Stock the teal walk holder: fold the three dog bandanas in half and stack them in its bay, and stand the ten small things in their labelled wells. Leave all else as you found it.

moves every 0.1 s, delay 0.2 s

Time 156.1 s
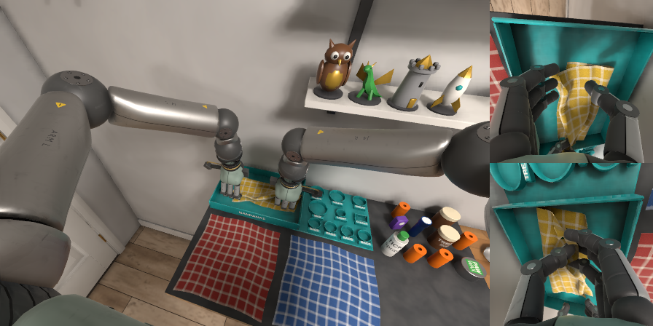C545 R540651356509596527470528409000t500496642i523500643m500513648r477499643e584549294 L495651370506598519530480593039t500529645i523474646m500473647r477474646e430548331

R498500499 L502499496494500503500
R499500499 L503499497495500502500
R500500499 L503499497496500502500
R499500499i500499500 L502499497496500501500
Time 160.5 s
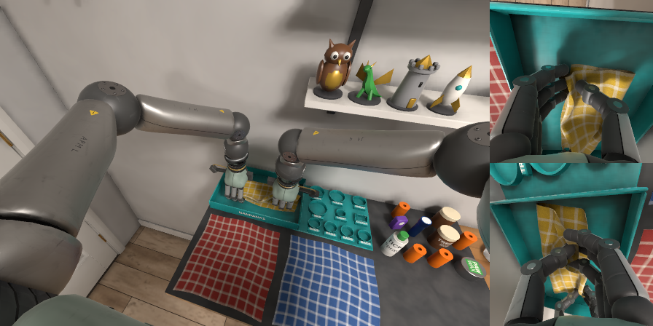C545 R538652357508596527470528409000t500496642i523499643m500513648r477499643e582550295 L497659368501600502531498595010t500514645i523488647m500487646r477488647e441553333

Lt500495500i500506500r500506500
Lt500495500i500506500m500505500r500506500
Lt500495500i500506500m500506500r500506500
L499501498t500499500
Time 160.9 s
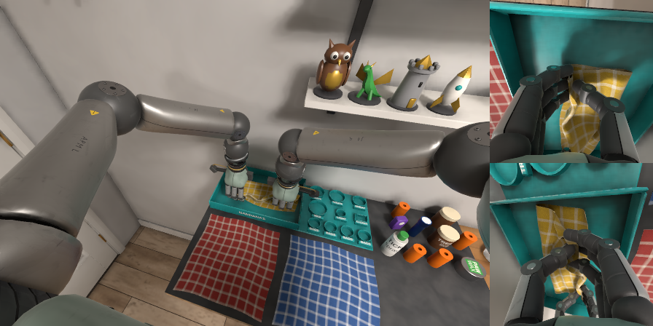C545 R538652357508596527470528409000t500496642i523499643m500513648r477499643e582550295 L497659369501600502531498595002t500510645i523494647m500491647r477494647e441553333

Lt500495498i500503498m500504498r500503498
Lt500488495i500506497m500507497r500506497
Lt500483492i500508496m500510496r500508496
Lt500482491m500512495r500508496
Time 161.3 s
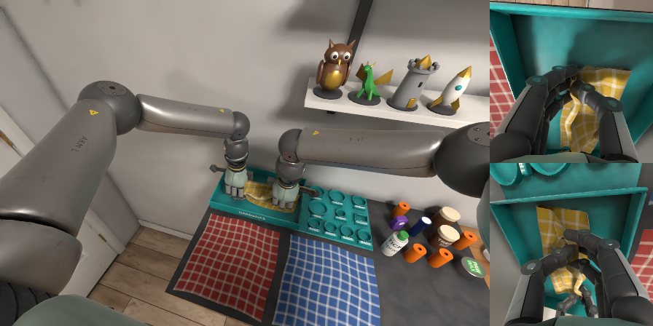C545 R538652357508596527470528409000t500496642i523499643m500513648r477499643e582550295 L497659368501600502531498595000t500510646i523500647m500492648r477499647e441553333

Lm500512495
hold
hold
Lr500501500
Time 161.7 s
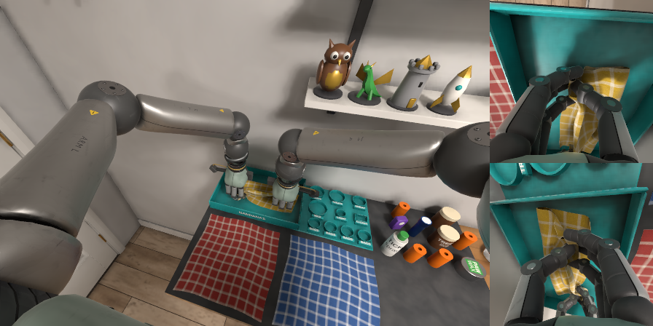C545 R538652357508596527470528409000t500496642i523499643m500513648r477499643e582550295 L497659368501600502531498595000t500507645i523507643m500490647r477506643e441553333

hold
L500502498
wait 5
L500501497
hold
hold
hold
hold
L500502498
hold
hold
L500500498501500500500
R501499499 L500498498502500499500
R501498499501500500500 L499495499504500498500
R501498499 L499492499506499498500
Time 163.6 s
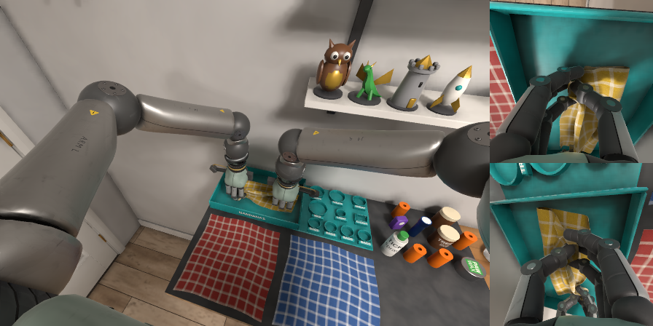C545 R538652357508596527470528409000t500496642i523499643m500513648r477499643e582550295 L497659368501600502531498595000t500507645i523507643m500490647r477507643e441553333

R501497499502500499500 L501490499507499498500
R502497499 L501489500508500498500
R502497500503500499500 L501489500508500497500
R502497500505500500500 L501490500508499496500
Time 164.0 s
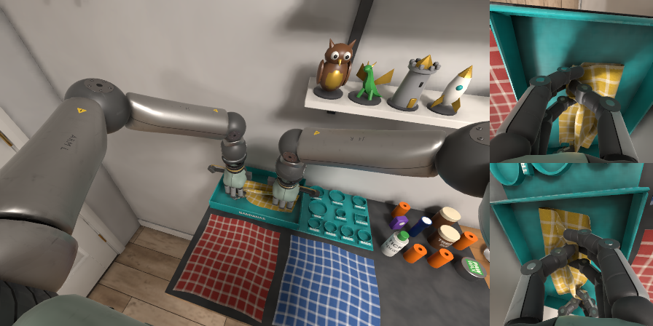C545 R538652357509596528471530409000t500496642i523499643m500513648r477499643e582549294 L497657368503599510530489595000t500505644i523507643m500489648r477507643e436551332

R501496500506500500500 L501490501508500495500
R502495501506500500500 L501489502507500495500
R501495502506500500500 L501490503507499496500
R502494502506500501500 L501491503507499496500
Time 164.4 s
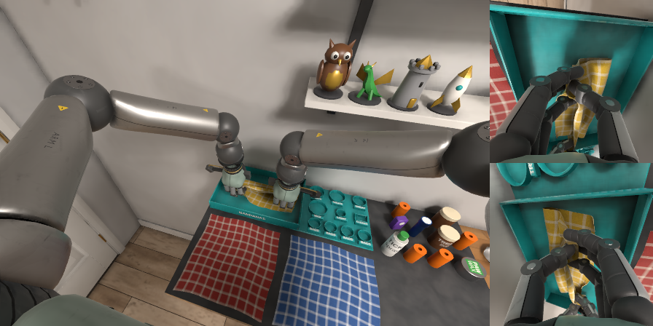C545 R539650358510594534471535411000t500496642i523499643m500513648r477499643e584548294 L497653369509597522529476593000t500504644i523507643m500489648r477507643e429549330

R503493503506500501500 L501491503507500495500
R502493503506500500500 L501491503508500495500
R501493504506501500500 L501491504508500496500
R502493504506501500500 L501491505507499496500
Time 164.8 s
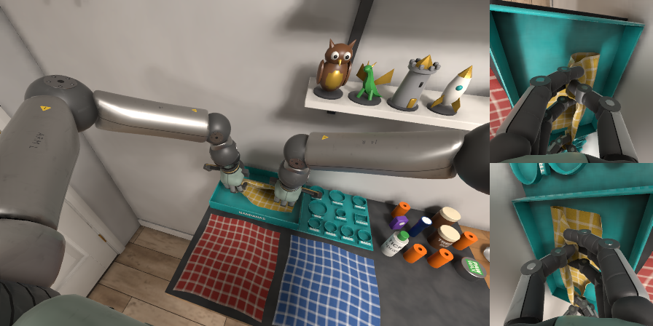C545 R539648360509590542471543415000t500496642i523499643m500513648r477499643e587547293 L498649372515593532526465590000t500504644i523507643m500489648r477507643e423549329

R503492505507500500500 L502492506507499495500
R503491505506500500500 L502493506507500495500
R502492504505500500500 L502493505507500496500
R501493504505500500500 L501493505506499497500
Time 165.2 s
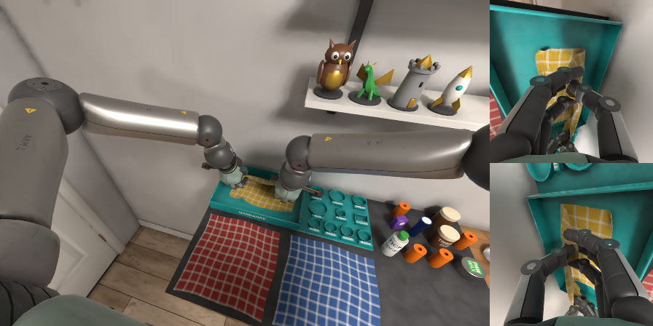C545 R540645362510586551470551419000t500496642i523499643m500513648r477499643e589546292 L498645375521588543522453585000t500504644i523507643m500489648r477507643e418549327

R502494503504500500500 L501495503504500498500
R502495502503500501500 L501497502503500498500
hold
hold
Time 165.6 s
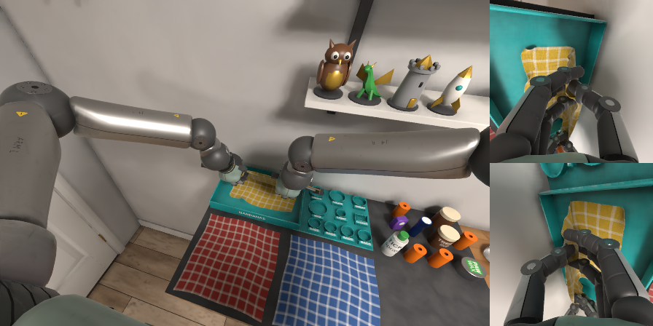C545 R540642365510582556470556423000t500496642i523499643m500513648r477499643e590545292 L499642378525583550520445581000t500504644i523507643m500488648r477507643e415550326

L501498499
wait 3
R501499500 L501498501501500500500
R502498502501501499500 L502497503502500500500e505497502
R502497503502501499500 L503497504502500499500
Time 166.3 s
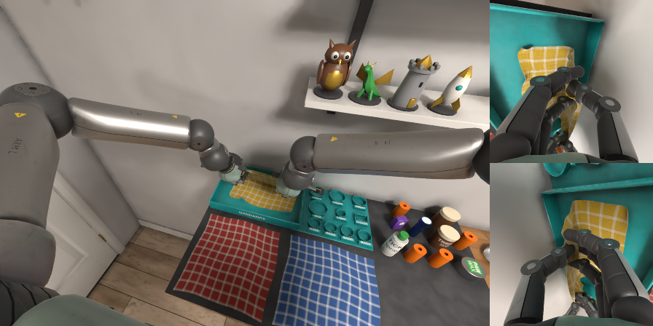C545 R541642365509581557470557424000t500496642i523499643m500513648r477499643e590545292 L499642378526582552519443580000t500504644i523507643m500488648r477507643e414551325

R502497505503500499500 L503496506503500499500
R503497507504500499500 L503495508504500499500
R504497508504501499500 L504495509504500499500
R504498509504501499500 L504496510505499499500
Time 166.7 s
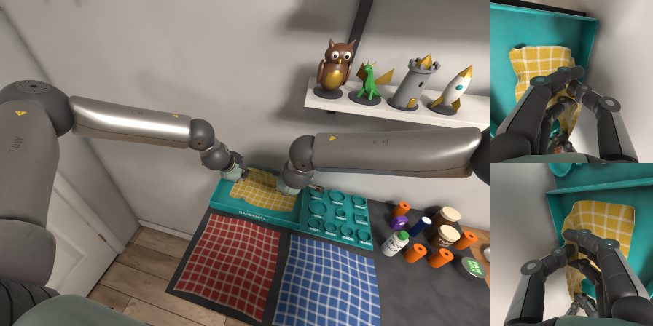C545 R541641367510580559470559425000t500496642i523499643m500513648r477499643e590545292 L500641381526580554518441578000t500504644i523507643m500488648r477507643e415550326

R504498509504500499500 L504497510505499499500
R504499509504500499500e495500502 L504498510504500499500
R505499509504501499500e495501502 L504498510504500499500
R505499509504501499500 L504499510503500499500
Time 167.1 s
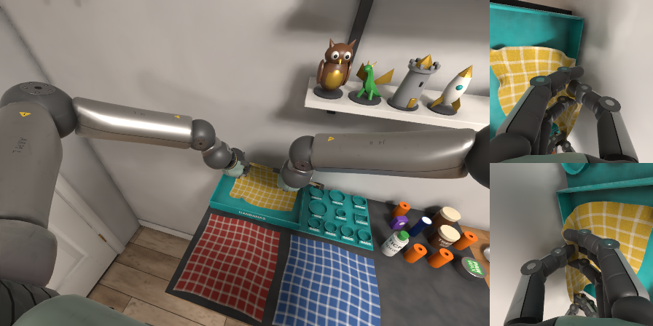C545 R543640372512576564470564429000t500496642i523499643m500513648r477499643e589546292 L501640386527576560517435574000t500504644i523507643m500488648r477507643e415551326

R504501509 L504499510502500499500
R505501510502500499500r500499500 L505500510502500499500
R505501510502500499500 L505501510502500499500
R504502509502500500500 L504501509502500500500
